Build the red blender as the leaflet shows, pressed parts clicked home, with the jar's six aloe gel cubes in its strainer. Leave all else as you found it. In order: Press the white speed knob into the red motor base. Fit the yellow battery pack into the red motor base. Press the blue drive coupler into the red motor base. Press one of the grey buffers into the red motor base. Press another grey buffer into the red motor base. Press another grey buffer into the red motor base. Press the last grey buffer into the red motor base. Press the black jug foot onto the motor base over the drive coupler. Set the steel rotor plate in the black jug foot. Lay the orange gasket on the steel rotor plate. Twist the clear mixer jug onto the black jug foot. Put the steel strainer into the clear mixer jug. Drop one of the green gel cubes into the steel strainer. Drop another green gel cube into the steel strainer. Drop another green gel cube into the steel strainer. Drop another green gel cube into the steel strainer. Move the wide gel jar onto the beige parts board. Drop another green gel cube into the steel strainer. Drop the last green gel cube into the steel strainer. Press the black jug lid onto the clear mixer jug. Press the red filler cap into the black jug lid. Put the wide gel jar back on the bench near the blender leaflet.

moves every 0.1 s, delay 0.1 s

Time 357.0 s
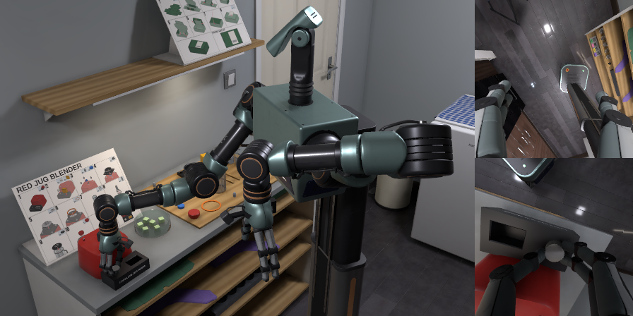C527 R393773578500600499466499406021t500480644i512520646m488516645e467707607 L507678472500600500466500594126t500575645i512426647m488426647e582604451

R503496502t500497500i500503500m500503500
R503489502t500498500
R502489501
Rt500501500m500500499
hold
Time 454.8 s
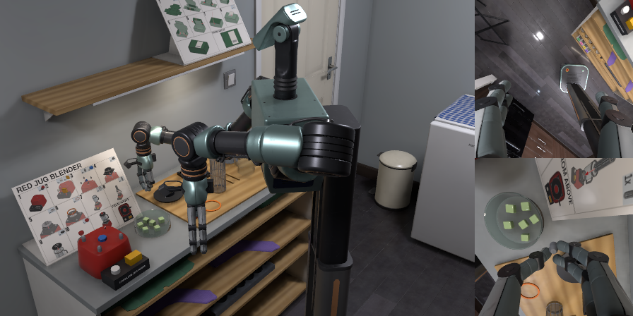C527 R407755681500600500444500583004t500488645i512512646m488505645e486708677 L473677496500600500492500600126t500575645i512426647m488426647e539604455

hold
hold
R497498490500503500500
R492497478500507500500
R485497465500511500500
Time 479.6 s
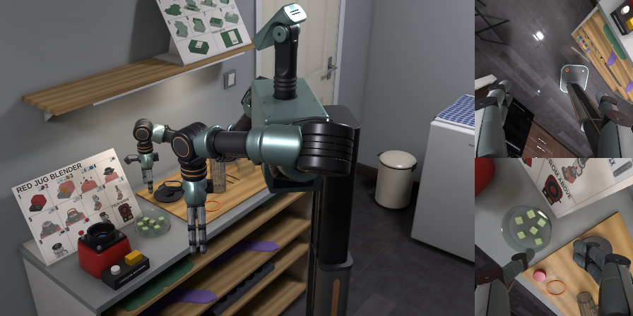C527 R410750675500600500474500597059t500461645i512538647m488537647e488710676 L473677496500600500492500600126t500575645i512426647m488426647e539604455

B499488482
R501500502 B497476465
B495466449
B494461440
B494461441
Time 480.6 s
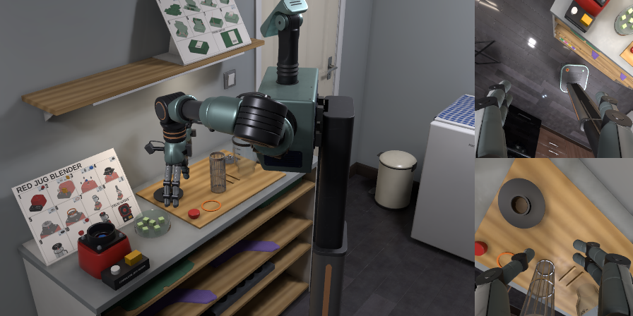C527 R442750731500600500499500600059t500461645i512538647m488537647e517710711 L457677543500600500518500598126t500575645i512426647m488426647e510605484

hold
hold
hold
hold
hold
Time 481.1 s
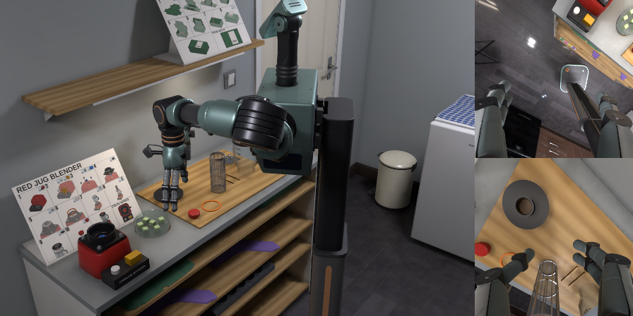C527 R441750730500600500499500600059t500461645i512538647m488537647e516710711 L457677541500600500518500598126t500575645i512426647m488426647e510604484

hold
hold
hold
R508502508500501499500t500506500i500494500m500494500
R516505519500503499500t500512500i500488500m500488500
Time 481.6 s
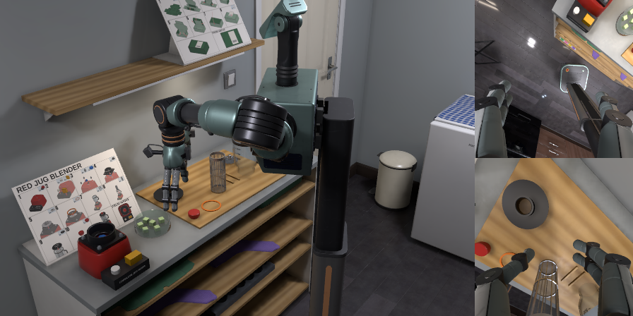C527 R442750731501600500500500600057t500462645i512537647m488537647e517709712 L456677541500600500518500598126t500575645i512426647m488426647e510604484

R525508530500504498500t500512500i500488500m500488500
R532510537500505497500t500512500i500488500m500488500
R535511540501506497500t500502500i500499500m500499500
R536511541501506497500t500504499i500496499m500496499
R535511541501506497500t500503500i500496500m500496500
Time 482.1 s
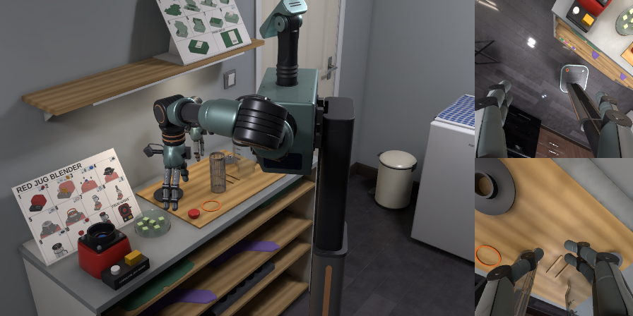C527 R458756750506600501509499600033t500475645i512525647m488525647e530703724 L457677542500600500518500598126t500575645i512426647m488426647e510604484

R535511541501506496500t500505500m500495500
R534511540501506496500i500496500m500496500
R535511541501506497500i500498500
R535511541501506497500t500505499i500496499m500496499
R534511540502506497500t500501500i500499500m500499500
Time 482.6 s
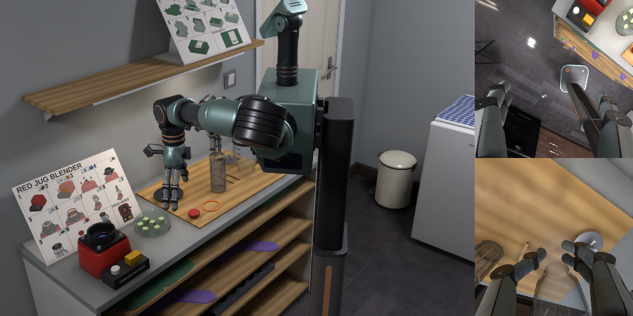C527 R474762770512599501519497598022t500480645i512520646m488519646e537696732 L457677541500600500518500598126t500575645i512426647m488426647e510604484

R532510537502505497500t500504499i500497499m500497499
R529508532502504497500t500499501i500500501m500500501
R522506524501504498500
R515504516501503499500
R507501508501501499500t500499500
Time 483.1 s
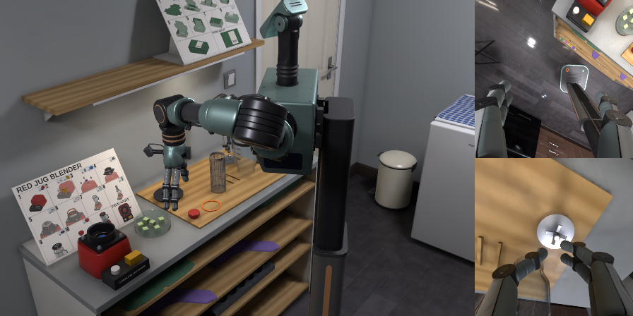C527 R489767788516599502528494596020t500481646i512518647m488518647e537691735 L457677542500600500518500598126t500575645i512426647m488426647e510604484

R503500502
R501499499
hold
hold
hold
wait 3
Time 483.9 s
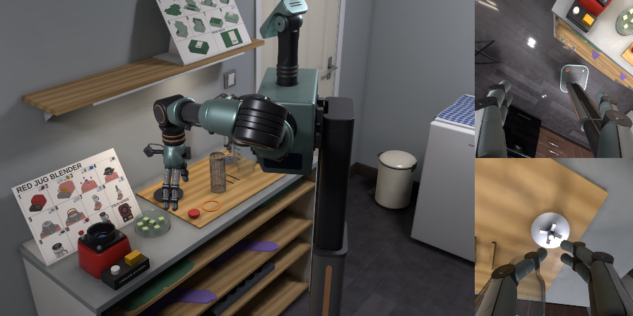C527 R489767789517598502528493596020t500481645i512518647m488518647e536691735 L457677541500600500518500598126t500575645i512426647m488426647e510604484

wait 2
R499509499500498500500
R498518498500496500500
R498522498500496500500
R500519499
R501512499
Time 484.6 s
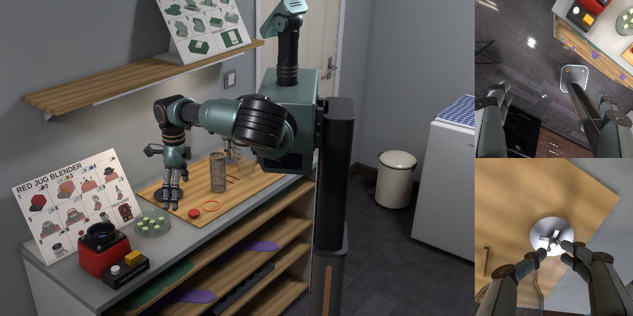C527 R488775789517598503523493597020t500481645i512518647m488518647e532694733 L457677541500600500518500598126t500575645i512426647m488426647e510604484

hold
hold
hold
hold
Rt500504500i500495500m500495500
Rt500505500i500494500m500494500
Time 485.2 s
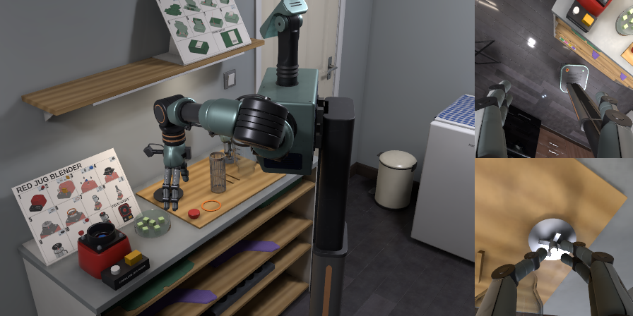C527 R489777789517598503523493597020t500481645i512518647m488518647e530695732 L457677541500600500518500598126t500575645i512426647m488426647e510604484

Rt500505500i500494499m500494499
Rt500505500i500494499m500494499
Rt500505500i500494500m500494500
Rt500501500i500499500
Rt500499499m500495500
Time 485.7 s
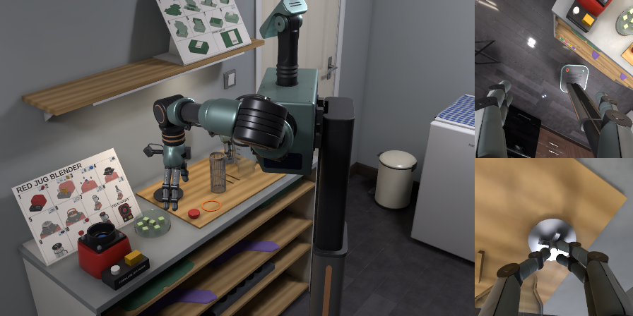C527 R488777789517598503523493597006t500487646i512512648m488509647e530695732 L457677541500600500518500598126t500575645i512426647m488426647e510604484

Rt500503498i500496498m500499499
Rt500507497i500493497m500497498
Rt500511497i500491497m500496498
R500498498t500510497i500491497m500496498
R496494494500498501500
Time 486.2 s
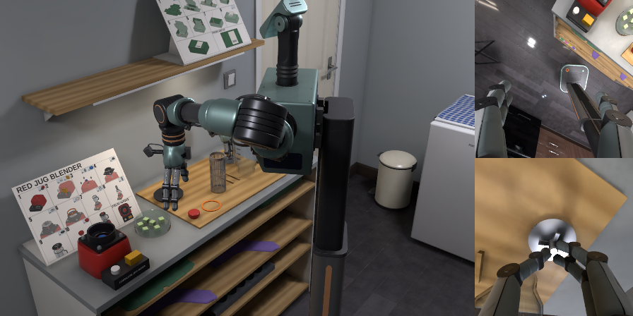C527 R488777789517598503523493597003t500488645i512512647m488505645e530695732 L457677542500600500518500598126t500575645i512426647m488426647e510604484

R491489488500495500500i500489496
R482488479500491500500t500507497
R473490469500487500500
R468491463500485500500
R467492462500484500500
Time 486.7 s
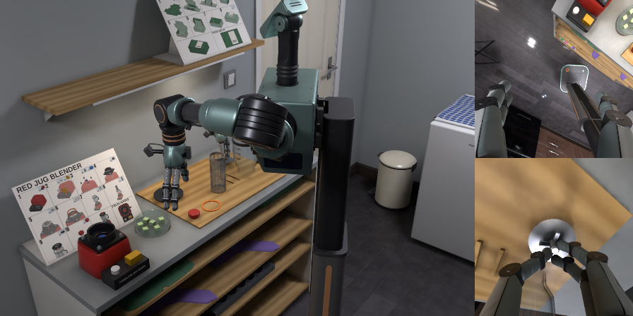C527 R481773780517598505511493599001t500490645i512513648m488502644e533697730 L457677542500600500518500598126t500575645i512426647m488426647e510604484

R467494462500484500500
R468494463500484500500
R471494467500485501500
R475495471499487501500
R482496478499491500500
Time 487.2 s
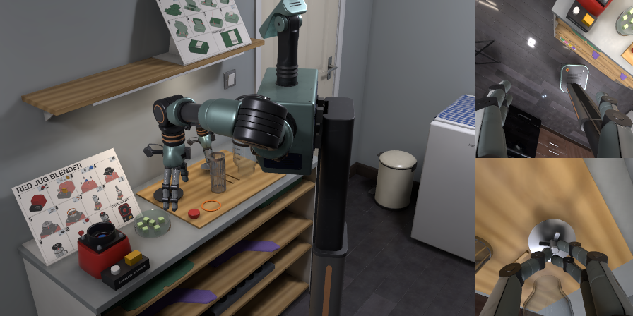C527 R464770761514598510482493598001t500490645i512513648m488502644e527705721 L457677541500600500518500598126t500575645i512426647m488426647e510604484

R488497485500494500500
R494498493
hold
hold
hold
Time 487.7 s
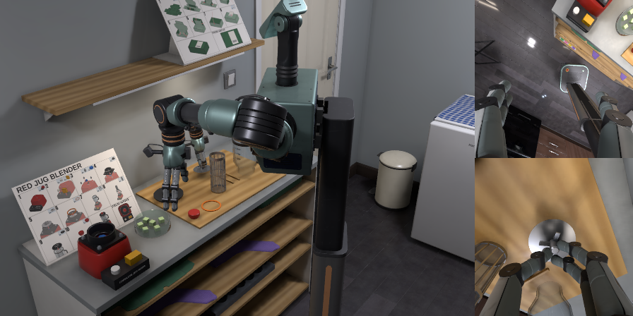C527 R458770754513599511472493596001t500490645i512513648m488502644e523708717 L457677541500600500518500598126t500575645i512426647m488426647e510604484

hold
R501498499
R501493499e499495499 L501494499e500494501
R501485499e499487499 L502486499e500485501
R501478500e499480500 L502478499e501477502
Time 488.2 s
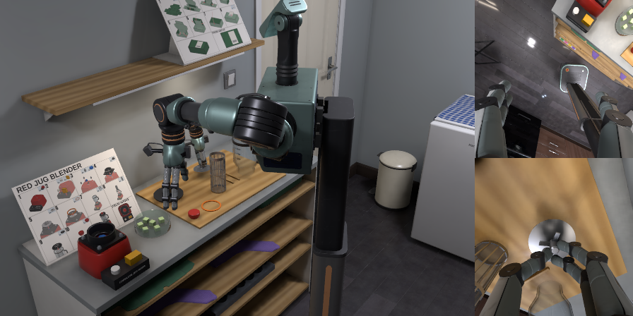C527 R458768754513599511473493596001t500490645i512513648m488502644e524707717 L456676541500600500518500598126t500575645i512426647m488426647e510603484

R502474500e499478501 L502475499e502472504
R502474500e499479501 L502475499e502473504
R501476500e499479500 L501477499e501475503
R501483499e498481498 L501484500e497483498
R500491499t500506498i500488495e497486497 L501491499e495492496
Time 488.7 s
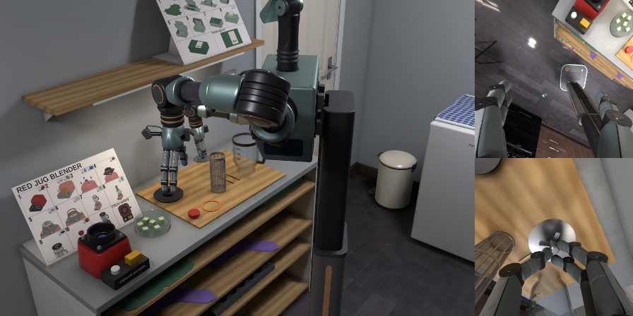C527 R458755754513599511473493596001t500490645i512513648m488502644e524694718 L457663542500600500518500598126t500575645i512426647m488426647e511589485

hold
hold
hold
hold
hold
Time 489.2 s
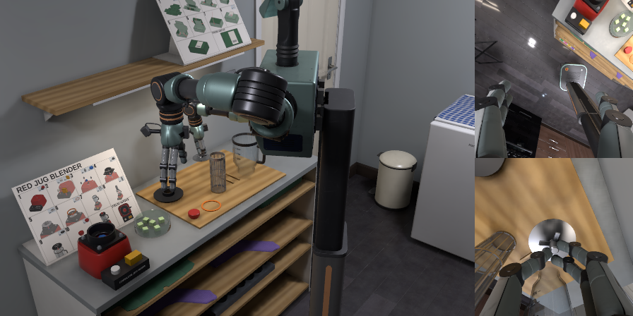C527 R458755754513599511473493596001t500489646i512513647m488502644e523693717 L456662541500600500518500598126t500575645i512426647m488426647e510589484

B502507508
B504521524
B507537541
B509549553
B510554558
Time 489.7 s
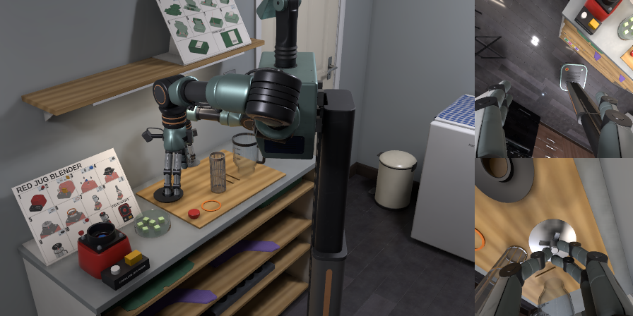C527 R438756733512599511463494593001t500489646i512513647m488502644e507693701 L460662522500600499508501600126t500575645i512426647m488426647e518590467

B510554558
B508544548
B506531535
L507495513 B502514517
hold
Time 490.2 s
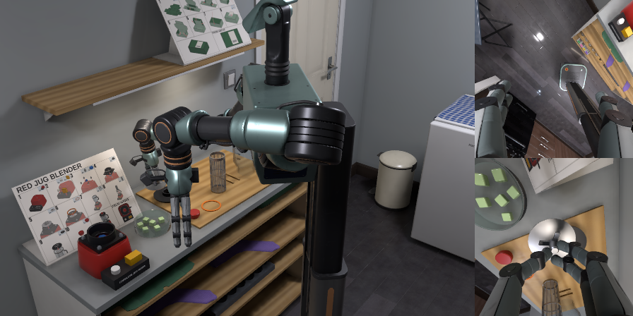C527 R414754691510598515449492586001t500489646i512512647m488502644e488693676 L467663484500600501492499600126t500575645i512426647m488426647e533589446

hold
hold
hold
hold
hold
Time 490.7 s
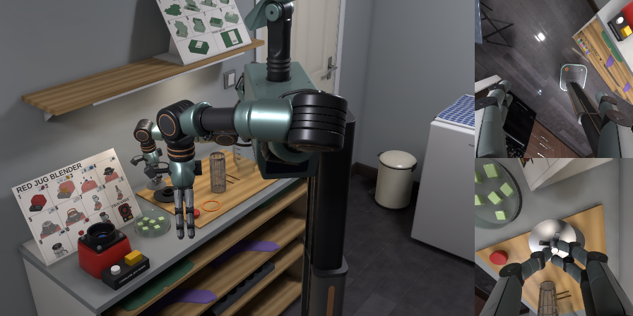C527 R414755694510599514449493586001t500489646i512512647m488502644e487693675 L467662488500600500492500600126t500575645i512426647m488426647e533589446

hold
hold
hold
hold
R497493492500499500500
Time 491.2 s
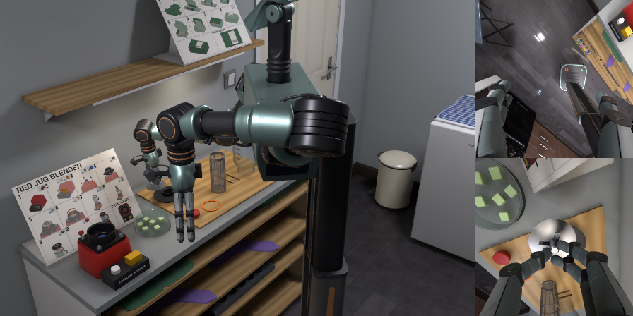C527 R414755694510599514449493586001t500489646i512512647m488502644e487693675 L467662488500600500492500600126t500575645i512426647m488426647e534589446

R493484480500497500500
R489475469500495500500
R486470463500493500500
R485469460500493500500
R484472458500493500500
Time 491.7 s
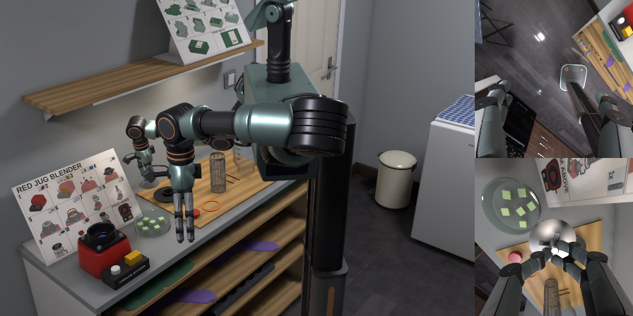C527 R409745680509599515442493581001t500489646i512512647m488502644e484694669 L467662487500600500492500600126t500575645i512426647m488426647e534589446

R483476456500492500500
R481480453500491500500
R481487452500492500500
R481492451500492500500
R481496450500491500500
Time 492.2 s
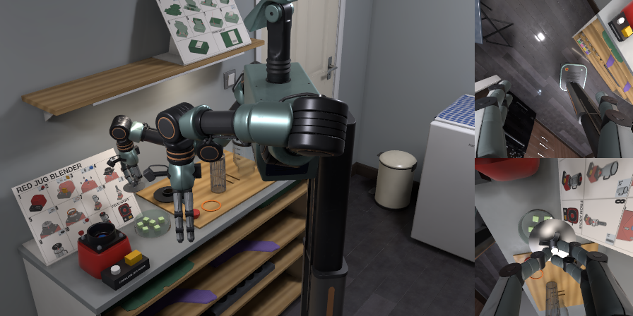C527 R398735653506599516430493571001t500489646i512512647m488502644e472696646 L467662488500600500492500600126t500575645i512426647m488426647e534589446

R481499451500491500500
R481501450500491500500
R481503452500491501500
R481505451500491501500
R481507451500491500500
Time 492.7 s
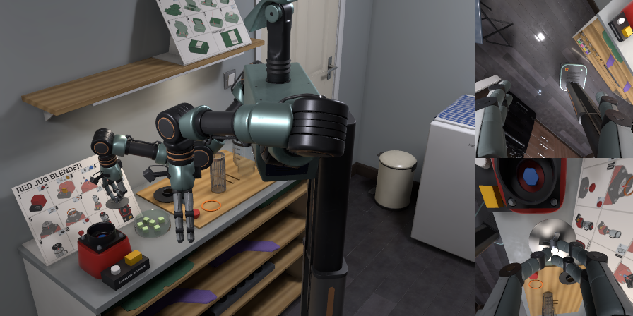C527 R387736626504598517419493558001t500489646i512512647m488502644e464691624 L467662487500600500492500600126t500575645i512426647m488426647e534589446

R483508455499492500500
R485507462499493501500
R489506471500495501500
R493503481500497501500
R498501491499498500500
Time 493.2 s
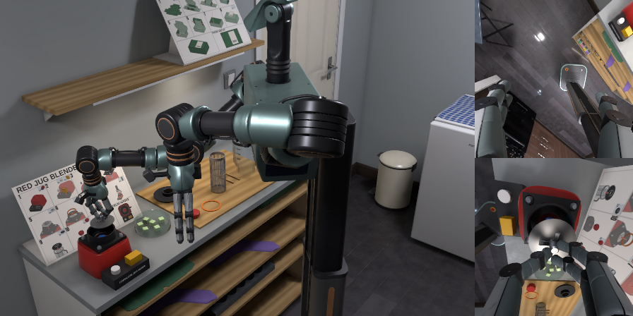C527 R380740607502598518413493549001t500489646i512512647m488502644e457681614 L467662487500600500492500600126t500575645i512426647m488426647e534589446

R500499498
hold
hold
hold
hold
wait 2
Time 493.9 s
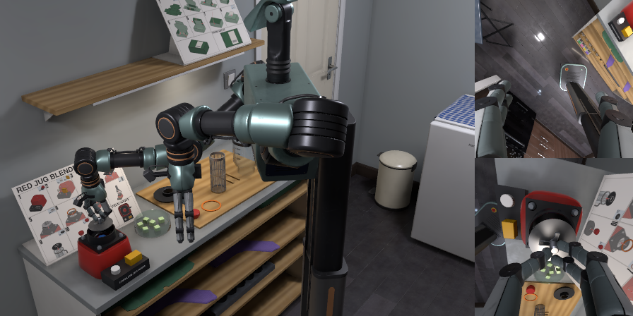C527 R380741606502599517412494548001t500489646i512512647m488502644e457680614 L467662487500600500492500600126t500575645i512426647m488426647e534589446

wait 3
R502507500500500502500
R502515500500500503500
R502519500
R501518501
R501518501500500501500
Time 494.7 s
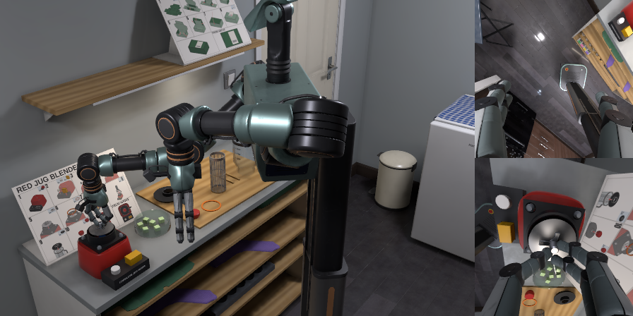C527 R380746606500599517413491548001t500489646i512512647m488502644e458682614 L467662487500600500492500600126t500575645i512426647m488426647e534589446

R502518503
R503512503i500488495m500499500
Rt500507497i500492498
hold
hold
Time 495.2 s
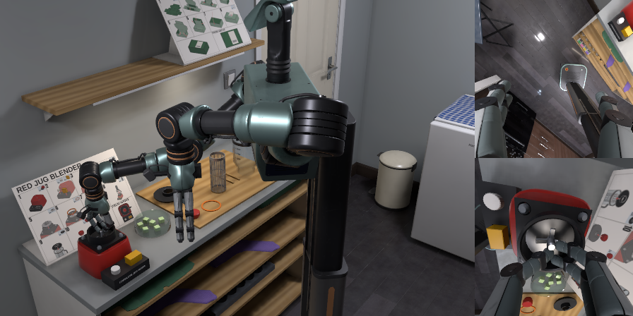C527 R380753607499598517413491548000t500492645i512510647m488502644e457681614 L467662488500600500492500600126t500575645i512426647m488426647e534589446

R501498500i500491497m500498500
hold
hold
hold
R502499499t500507497m500498499
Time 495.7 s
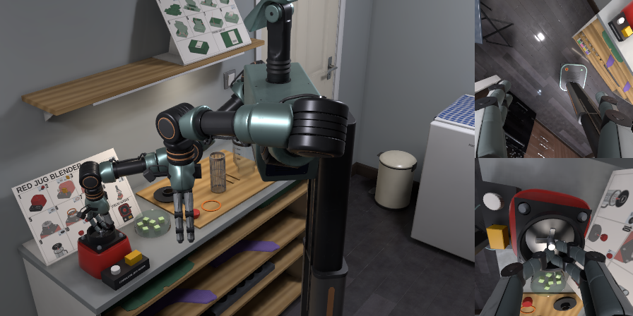C527 R380753607499598517413491548000t500492645i512509647m488502645e457681614 L467662488500600500492500600126t500575645i512426647m488426647e534589446

Rt500504498i500494498m500501500
Rt500497500i500500499m500507501
Rt500492501i500505500m500513502
Rt500491501i500506500m500512502
Rt500491501i500506500
Rt500496500i500503499m500504500
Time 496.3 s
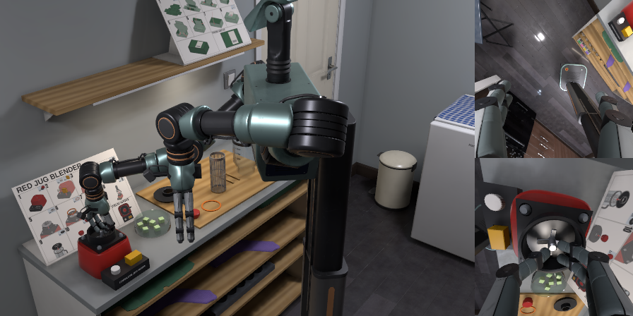C527 R380753606499599517413491548012t500485646i512514647m488513647e457681614 L467662487500600500492500600126t500575645i512426647m488426647e534589446

Rt500499500
hold
R501493502
R501487501
R502484501
R502485502
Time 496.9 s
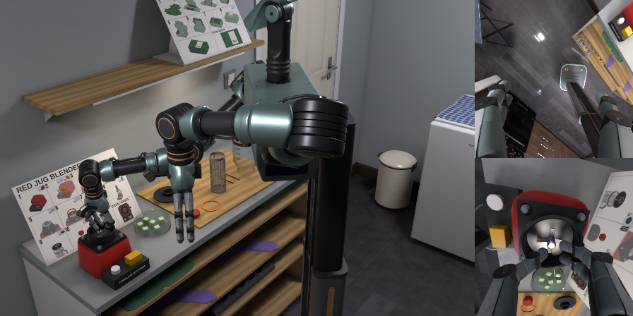C527 R380750607499599517413491548017t500483646i512516646m488516646e458682614 L467662487500600500492500600126t500575645i512426647m488426647e534589446

R501490502
R501495502
hold
hold
hold
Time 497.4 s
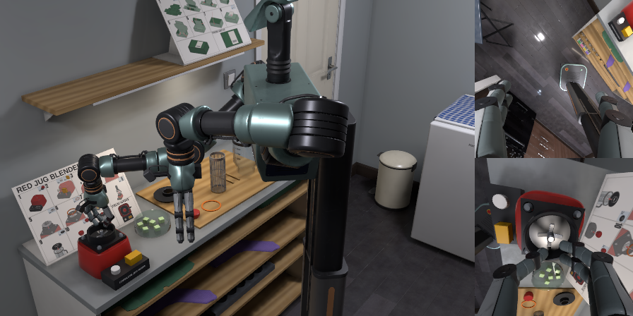C527 R380746607499599517413491548017t500483646i512516646m488516646e458682614 L467662487500600500492500600126t500575645i512426647m488426647e534589446

hold
hold
R501499502
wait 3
Rt500499501i500501501m500502501
Rt500487504i500513504m500513504
Rt500467505i500533505m500533505
Rt500456501i500547501m500544501
Rt500459497i500545496m500544496
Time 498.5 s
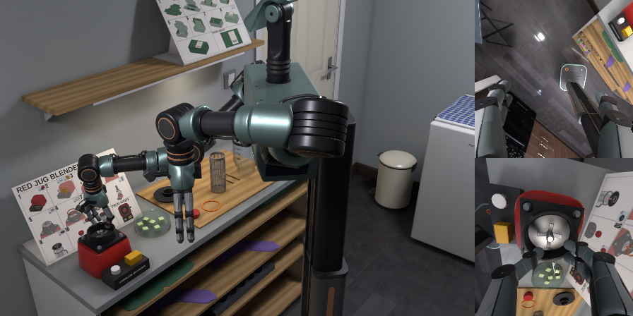C527 R380746607499599517413491548043t500469650i512529650m488529651e458682614 L467662487500600500492500600126t500575645i512426647m488426647e534589446

Rt500472495i500529495m500530495
Rt500485496
hold
hold
R505499505t500506500i500494500m500494500
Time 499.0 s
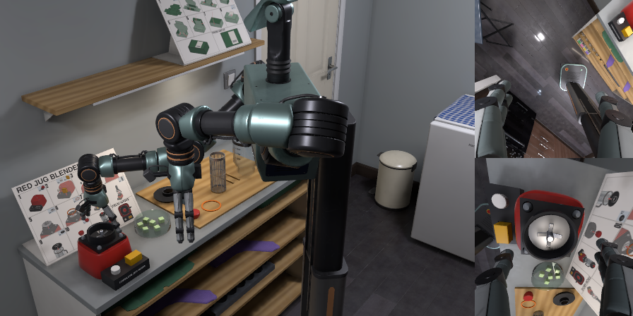C527 R380746607499599517413491548126t500426646i512574647m488574647e458682614 L467662487500600500492500600126t500575645i512426647m488426647e534589446

R508499508t500512500i500488500m500488500
R513501513m500490499
R516502517499500500500t500509499i500490499m500491499
R520506521t500506499i500490499m500490499
R521507523499500500500t500505500i500489500m500489500
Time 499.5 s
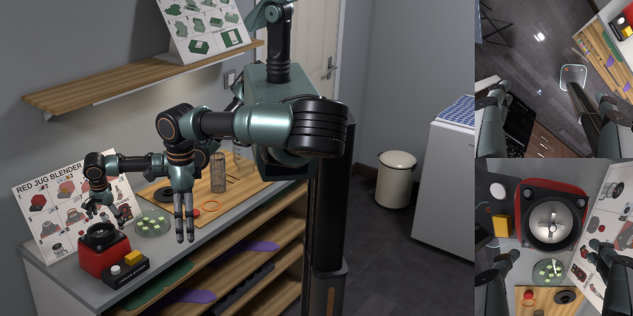C527 R384747612499599517413491548106t500438646i512561647m488561647e463688616 L467662487500600500492500600126t500575645i512426647m488426647e534589446

R523507524499500500500t500506500i500488500m500488500
R523507524498500500500t500507500i500488497m500488498
R523508524t500508500i500488493m500488494
R523508524t500508500i500487487m500487488
R523508524499501500500t500508498i500488487m500488486
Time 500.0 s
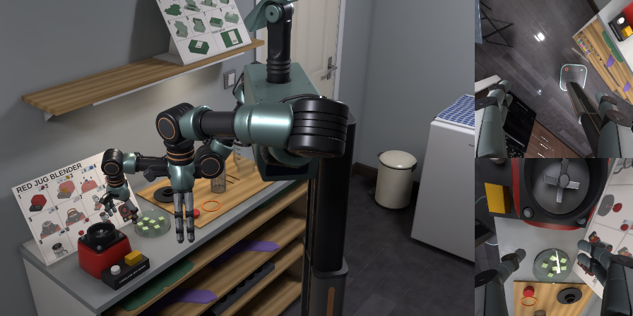C527 R395751624499599514413492548077t500448646i512542644m488543644e475699624 L467662487500600500492500600126t500575645i512426647m488426647e534589446

R522507523498500500500t500508495i500489491m500489490
R523508524t500509491i500490496m500490495
R523508524499500499500t500510488i500491499m500491499
R522507523t500511489i500489500m500488500
R523508524498501500500t500509493i500495500m500495500
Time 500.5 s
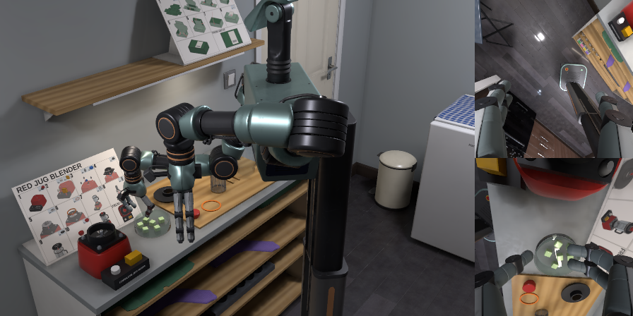C527 R407756636499599512413493548045t500463637i512525631m488525631e486705635 L467662487500600500492500600126t500575645i512426647m488426647e534589446

R523508524t500507497i500494500m500494500
R522507524499500500500t500506499
R523508524499500500500t500505500
R522508523498500500500t500508500
R523508524
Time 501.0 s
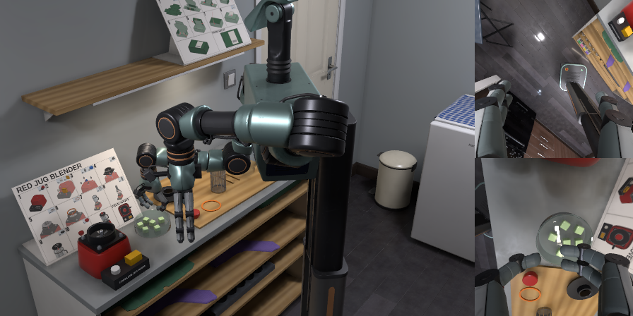C527 R419761650499600510413494549024t500475630i512516631m488516631e500707651 L467662488500600500492500600126t500575645i512426647m488426647e534589446

R523507523499500500500t500506500
R523508524499500500500t500500499i500499499m500499499
R522508523498500500500t500502498i500498498m500497498
R523508524t500500499i500500499m500499499
R523508524498500500500t500503499i500499499m500498499
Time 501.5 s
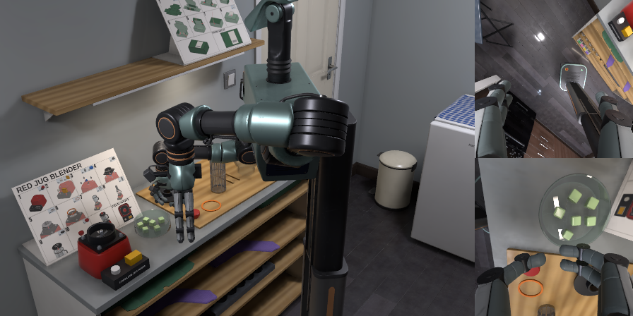C527 R430765661499600507413496549018t500481629i512515630m488515630e509705663 L467662488500600500492500600126t500575645i512426647m488426647e534589446

R523507523t500502501i500501501m500501501
R523507523
R523507523499500500500
R522508523498500500500
R522508523m500501500
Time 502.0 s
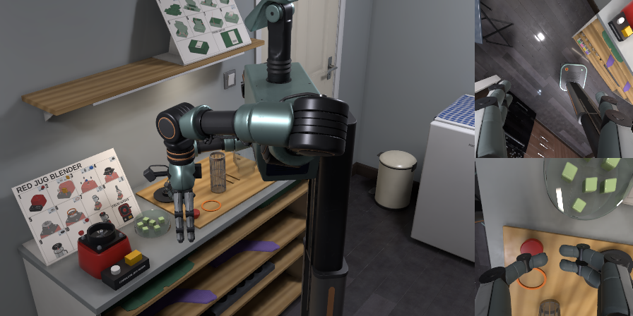C527 R442769675499600505413497549015t500483629i512515630m488515630e521695681 L467662488500600500492500600126t500575645i512426647m488426647e533589446

R523508523499500500500
R523507523499500500500
R523507523498500500500
R521507521
R519506519
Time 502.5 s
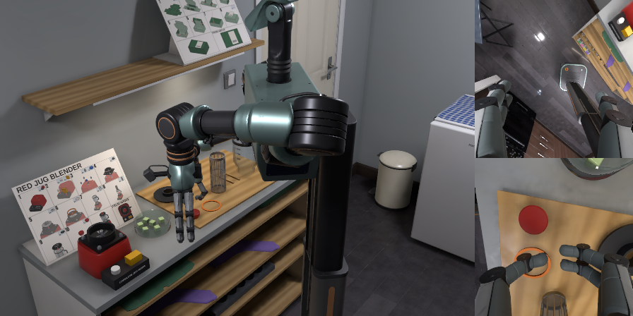C527 R453773686499600502413498549016t500483629i512516630m488516631e527686691 L467662488500600500492500600126t500575645i512426647m488426647e533589446

R516505516499500500500
R513504513
R510502510
R508501506
R505501504
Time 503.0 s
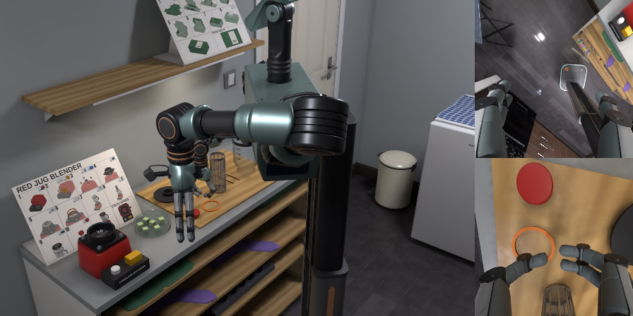C527 R460776694500600501413499549016t500483629i512516630m488516631e529678697 L467662488500600500492500600126t500575645i512426647m488426647e533589446

R502500501
hold
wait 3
R501499499
R501500498
hold
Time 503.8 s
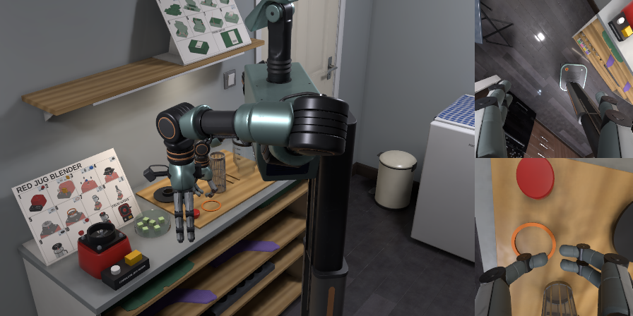C527 R461777695500600501413499549016t500483629i512516630m488516631e530678697 L467662488500600500492500600126t500575645i512426647m488426647e533589446

hold
hold
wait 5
R499507500499500500500
R498516501
R499519500
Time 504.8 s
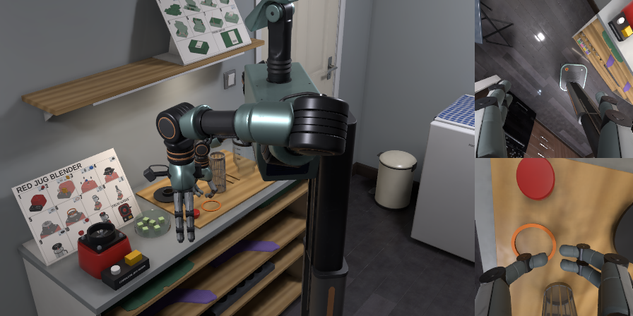C527 R461779695500600500413500549016t500483629i512516630m488516631e529682694 L467662488500600500492500600126t500575645i512426647m488426647e533589446

R500516499
R501510499500500500500
hold
hold
hold
